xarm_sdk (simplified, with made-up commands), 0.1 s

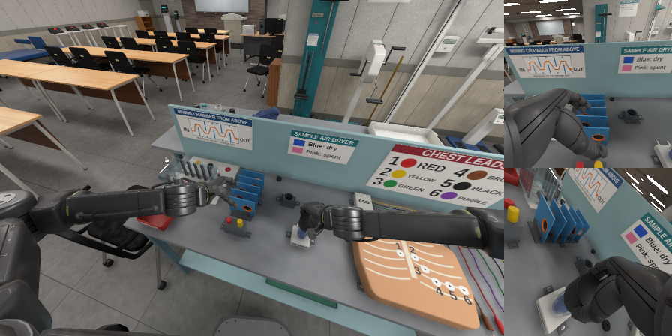R 436 -165 142, 0 0 -100, 96 28 0, 48, tips 12 9 104, 19 69 105, 3 70 105, -10 63 103, -23 65 92. L 462 86 237, 11 -60 -80, -98 -17 0, 64, tips 12 -1 105, 20 -78 106, 5 -78 105, -9 -34 55, -18 -32 50. Base. Camera 135 6 692, 70 5 -71, 7 -100 0
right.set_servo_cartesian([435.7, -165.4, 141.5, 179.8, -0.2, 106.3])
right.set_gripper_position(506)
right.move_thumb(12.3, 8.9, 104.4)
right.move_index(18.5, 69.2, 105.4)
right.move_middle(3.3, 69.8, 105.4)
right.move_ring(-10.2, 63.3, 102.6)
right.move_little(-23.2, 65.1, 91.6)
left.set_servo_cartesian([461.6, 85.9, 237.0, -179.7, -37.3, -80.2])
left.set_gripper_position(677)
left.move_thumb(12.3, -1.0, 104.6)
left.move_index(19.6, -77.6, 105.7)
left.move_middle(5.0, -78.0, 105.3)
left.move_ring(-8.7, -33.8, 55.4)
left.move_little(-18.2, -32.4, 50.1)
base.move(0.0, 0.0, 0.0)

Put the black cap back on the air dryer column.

right.set_servo_cartesian([436.1, -165.5, 138.7, 179.8, -0.2, 106.3])
right.set_gripper_position(353)
right.move_thumb(13.8, 34.0, 99.4)
right.move_index(17.6, 56.1, 104.2)
right.move_middle(3.6, 60.7, 103.4)
right.move_ring(-10.4, 61.9, 102.2)
right.move_little(-23.2, 65.4, 91.7)
left.set_servo_cartesian([461.7, 85.9, 236.8, -179.7, -37.3, -80.2])
left.set_gripper_position(675)
left.move_thumb(12.3, -1.1, 104.6)
left.move_index(19.6, -77.5, 105.7)
left.move_middle(5.3, -78.3, 105.5)
left.move_ring(-8.8, -33.9, 55.4)
left.move_little(-17.9, -32.4, 50.2)
base.move(-0.1, 0.1, 0.0)
